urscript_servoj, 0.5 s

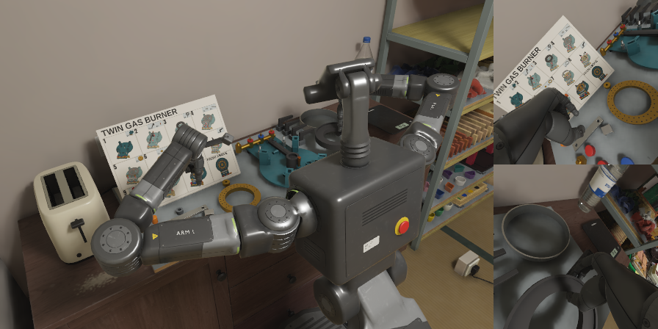R joints 124 67 -112 107 75 -95 105, 481 -402 91, -8 19 -98, 37 -91 -20, 24, tips 15 26 125, 25 65 125, 6 65 124, -10 43 56, -22 42 51. L joints 114 75 -82 132 82 -77 44, 420 249 169, 0 0 -100, -97 26 0, 10, tips 15 -29 124, 15 -65 125, 7 -43 74, -10 -40 66, -21 -39 59. Torso joints 185. Base. Camera -426 557 847, 71 -40 -59, -53 -85 -5
servoj([2.1630, 1.1699, -1.9538, 1.8631, 1.3053, -1.6598, 1.8322]) # right
rq_move(191) # right
set_thumb([0.015, 0.026, 0.125]) # right
set_index([0.025, 0.065, 0.125]) # right
set_middle([0.006, 0.065, 0.124]) # right
set_ring([-0.010, 0.043, 0.056]) # right
set_little([-0.022, 0.042, 0.051]) # right
servoj([1.9914, 1.3089, -1.4332, 2.3036, 1.4363, -1.3373, 0.7754]) # left
rq_move(228) # left
set_thumb([0.015, -0.029, 0.124]) # left
set_index([0.015, -0.065, 0.125]) # left
set_middle([0.007, -0.043, 0.074]) # left
set_ring([-0.010, -0.040, 0.066]) # left
set_little([-0.021, -0.039, 0.059]) # left
set_torso([0.185])
set_base([0.000, 0.000, 0.0000])

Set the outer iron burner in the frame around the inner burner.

servoj([2.2636, 1.1342, -1.9099, 1.8349, 1.3948, -1.7399, 1.7435]) # right
rq_move(232) # right
set_thumb([0.020, 0.067, 0.106]) # right
set_index([0.021, 0.044, 0.117]) # right
set_middle([0.005, 0.048, 0.117]) # right
set_ring([-0.011, 0.043, 0.055]) # right
servoj([1.9954, 1.3118, -1.4305, 2.3043, 1.4407, -1.3391, 0.7734]) # left
set_index([0.015, -0.066, 0.125]) # left
set_ring([-0.010, -0.041, 0.065]) # left
set_torso([0.184])
set_base([0.000, 0.000, -0.0001])
